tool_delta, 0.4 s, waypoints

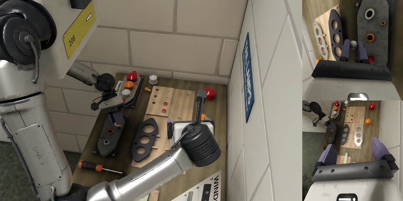R 96 632 547, -5 56 83, 100 1 5, 94. L -153 937 833, 30 74 -61, -70 60 39, 19. Camera 1010, -1 70 72, 100 1 0

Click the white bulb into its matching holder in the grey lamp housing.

R500500500 L535501507502507449481
